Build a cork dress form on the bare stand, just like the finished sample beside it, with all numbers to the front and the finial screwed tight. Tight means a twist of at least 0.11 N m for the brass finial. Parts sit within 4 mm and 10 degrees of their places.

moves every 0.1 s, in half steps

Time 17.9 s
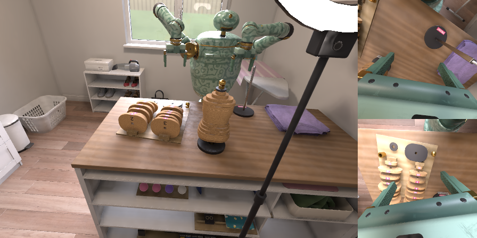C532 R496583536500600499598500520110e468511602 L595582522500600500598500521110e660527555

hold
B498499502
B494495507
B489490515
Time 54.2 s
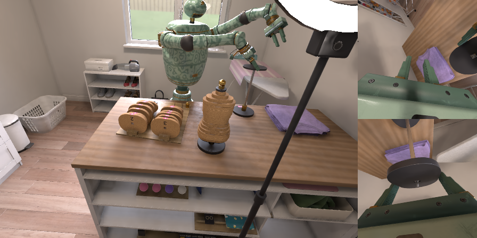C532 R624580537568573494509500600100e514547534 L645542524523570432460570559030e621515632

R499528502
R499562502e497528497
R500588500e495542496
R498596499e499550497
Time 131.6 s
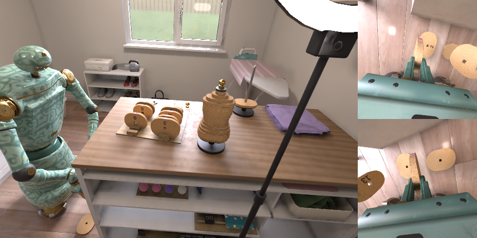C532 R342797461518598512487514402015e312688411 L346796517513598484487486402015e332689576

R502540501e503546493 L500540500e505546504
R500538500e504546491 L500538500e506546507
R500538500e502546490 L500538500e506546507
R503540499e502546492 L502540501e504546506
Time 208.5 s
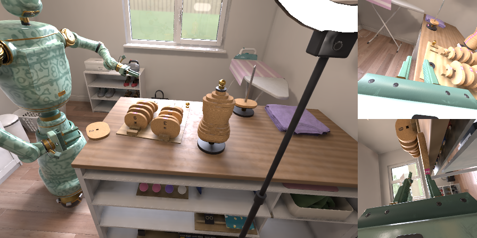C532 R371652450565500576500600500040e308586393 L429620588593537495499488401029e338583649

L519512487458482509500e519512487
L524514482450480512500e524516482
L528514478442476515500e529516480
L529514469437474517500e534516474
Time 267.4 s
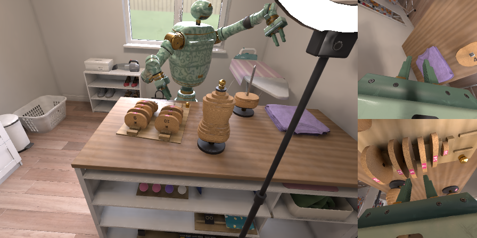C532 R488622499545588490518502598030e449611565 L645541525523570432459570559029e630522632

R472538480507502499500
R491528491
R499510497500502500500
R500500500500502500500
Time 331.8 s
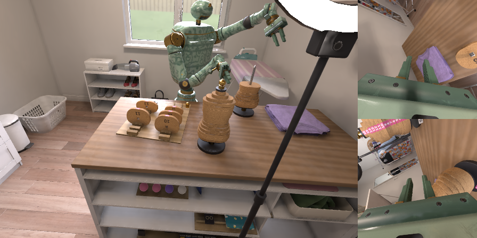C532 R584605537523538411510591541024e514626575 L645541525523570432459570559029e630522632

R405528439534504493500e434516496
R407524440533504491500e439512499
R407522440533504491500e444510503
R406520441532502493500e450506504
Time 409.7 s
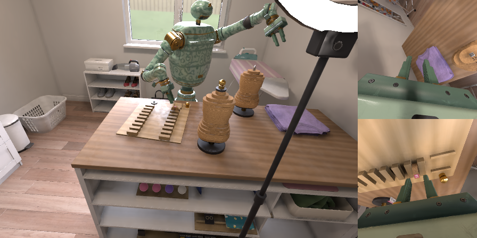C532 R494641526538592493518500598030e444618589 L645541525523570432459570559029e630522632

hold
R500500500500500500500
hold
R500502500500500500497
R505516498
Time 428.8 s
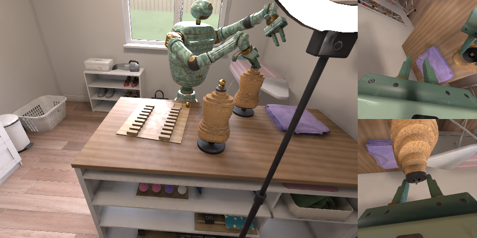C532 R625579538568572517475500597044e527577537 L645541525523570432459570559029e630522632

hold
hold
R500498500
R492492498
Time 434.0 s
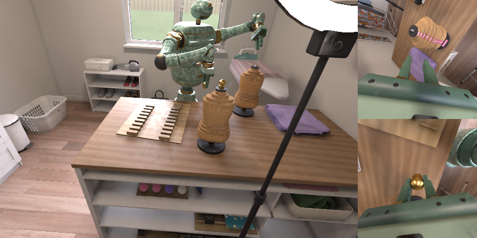C532 R549612534500600500471500596029e477575529 L636556572497573432487567573029e656531677

R551410451500516500500e559450481
R551410451498516499500 Le497494501
R551412451498514499500
R551410451498514499500e555422495
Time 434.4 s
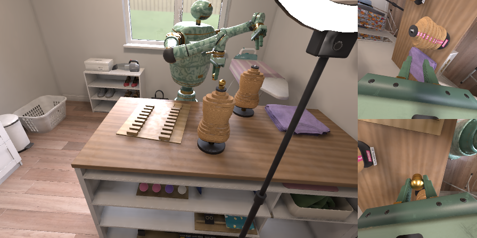C532 R560593523499600500482499598029e490563526 L636556571497573432487567573029e656530678

R553410452498516499500e559418501
R558410456499516497500e562414509
R561414464499514497500
R568414476498514499500
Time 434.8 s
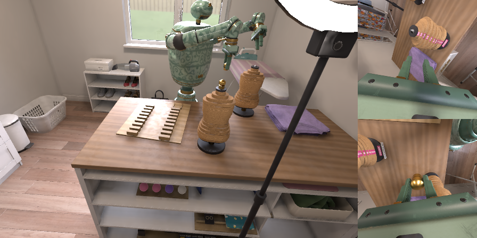C532 R572575514500600501493499600029e503545528 L636556572497573432487567573029e656530678

R575420490498514499500
R584426510498514499500
R587438527498512499500
R587450544498510499500
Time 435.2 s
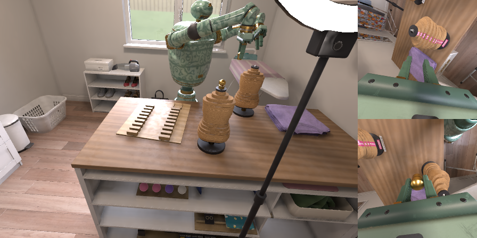C532 R590560517500600501503499600029e524532537 L636556572497573432487567573029e656530678

R582466555498508499500
R565492550
R544512538498502499500
R520514518
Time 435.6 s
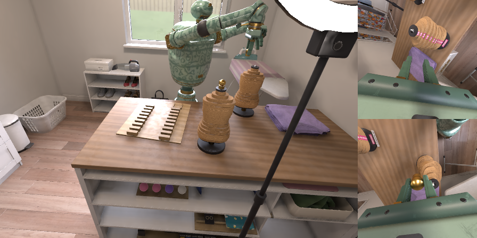C532 R602558527500600500506500600029e537529548 L636556572497573432487567573029e656530678

R506506507
hold
hold
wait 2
R498500499
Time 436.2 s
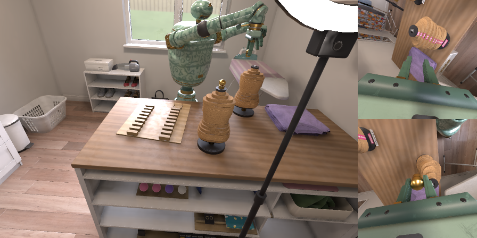C532 R603559527500600500506500600029e538529548 L636556572497573432487567573029e656530678

hold
hold
hold
B501500505
B502498519
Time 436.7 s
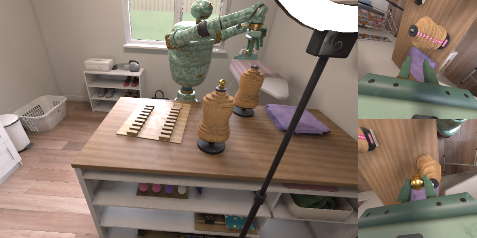C532 R603559527500600500506500600029e538529548 L636556572498573432487567573029e656530678

B504496537
B506495549
B506496549
B505497539
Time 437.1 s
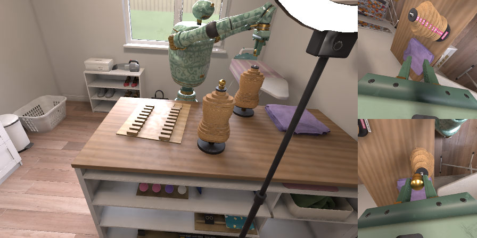C532 R619559535500600500493500600029e552529547 L646556584506573432478567570029e652530692

B503498520
hold
hold
hold
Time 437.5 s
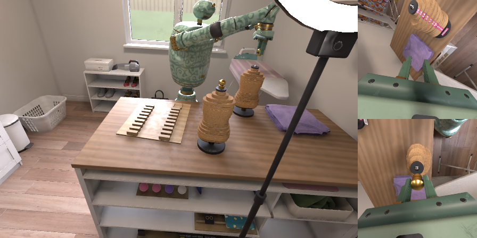C532 R623559537500600500490500599029e556529547 L648556587509573432475567570029e651530695

hold
hold
hold
R496512500
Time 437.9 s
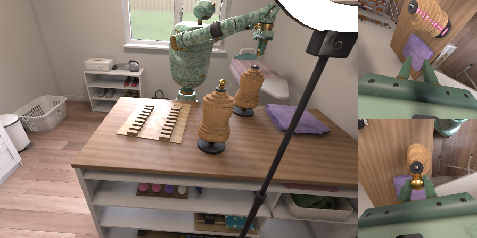C532 R623559537500600500490500599029e556529547 L648556587509573432475567570029e651530695

R496528500
R496538500
R496540500
R494538499
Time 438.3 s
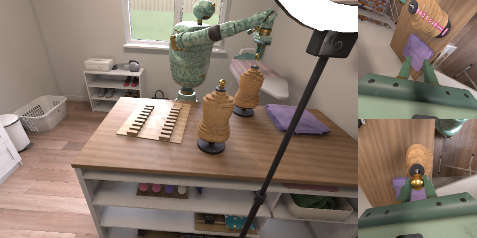C532 R623567537500600500490500599029e554534543 L648556587509573432475567570029e651530695

R494532499
R497518501
hold
R499498502
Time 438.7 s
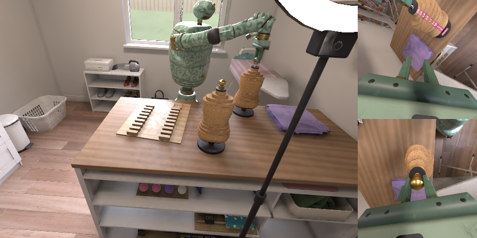C532 R622572537500600500490500599029e552537540 L648556587509573432475567570029e651530695

hold
hold
hold
R500504500
R500510500
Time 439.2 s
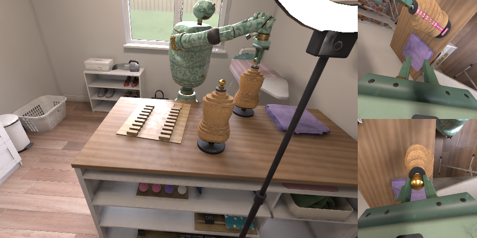C532 R622573537500600500490500599029e552537540 L648556587509573432475567570029e651530695

R500512500
R498508499
R500506500
hold
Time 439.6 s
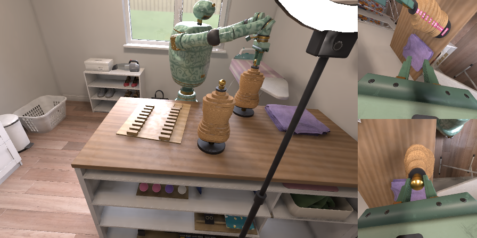C532 R622575537500600500490500599029e552539540 L648556587509573432475567570029e651530695

hold
hold
R500500500
R500504500500508500500
R500504500500542500500
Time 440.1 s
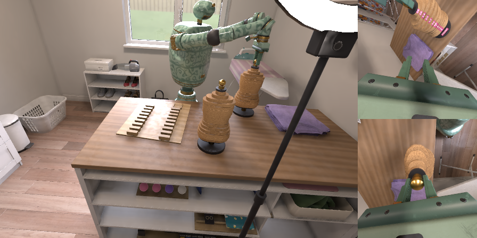C532 R622575537500600500492500600029e552539539 L648556587509573432475567570029e651530695

R500504500500580500500
R500506500500600500500
R500506500500606500500
R500506500500606500500
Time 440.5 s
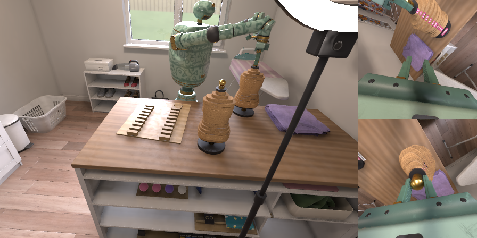C532 R622575537500600500554500584029e551534540 L648556587509573432475567570029e651530695

R500506500500606500500
R500506500500604500500
R499506502500606500500
R499506502500604500500
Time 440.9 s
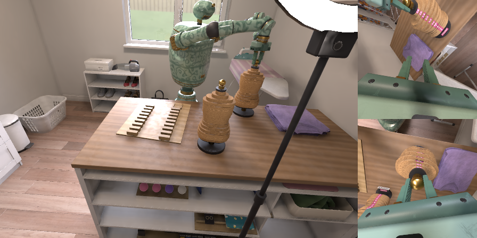C532 R622575537500600499598500522029e550529542 L648556587509573432475567570029e651530695

R499506502500604500500
R499506502500606500500
R499506502500600500500
R499506502500562500500
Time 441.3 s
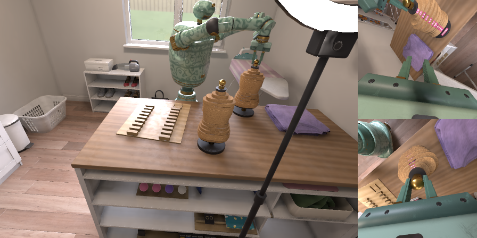C532 R622574537500600500586500450029e550524544 L648556587509573432475567570029e651530695

R499506502500524500500
hold
hold
R499508502500500500511
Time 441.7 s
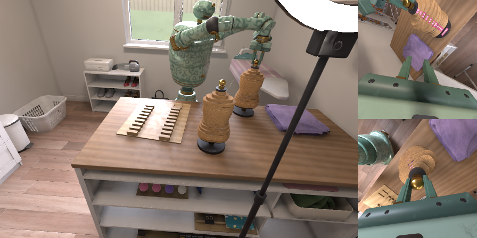C532 R622574537500600500581500441029e550524544 L648556587509573432475567570029e651530695

hold
R500506500
hold
R499498502500492500500
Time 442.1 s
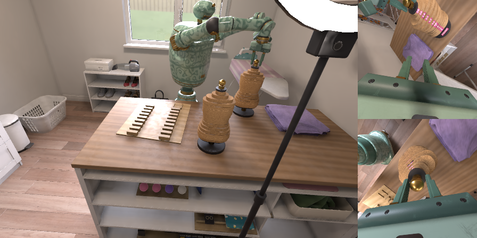C532 R622576536500600500581500441040e550524544 L648556587509573432475567570029e651530695

R499498502500456500500
R500498500500416500500
R500500500500398500500
R500500500500394500500
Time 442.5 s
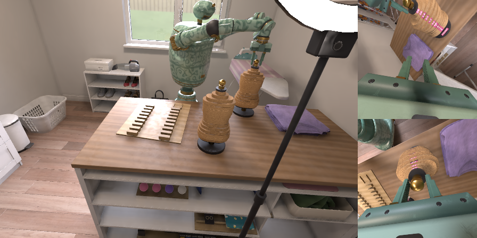C532 R622575537500600500599500488040e550528542 L648556587509573432475567570029e651530695

R500498500500392500500
R500498500500394500500
R500500500500394500500
R499500502500394500500
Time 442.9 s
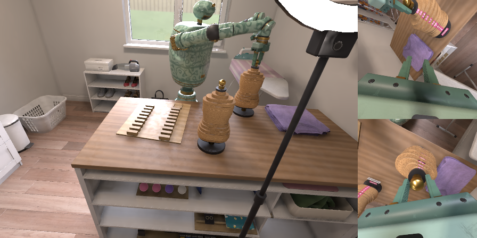C532 R622575537500600500578500562040e551533540 L648556587509573432475567570029e651530695

R499500502500394500500
R499500502500394500500
R500500500498394499500
R500498500498394499500
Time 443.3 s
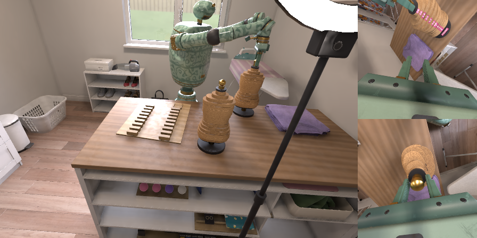C532 R622576537500600500511500599040e552539539 L648556587509573432475567570029e651530695

R499498502500394500500
R499500502499394502500
R499500502497394501500
R499498502498394499500
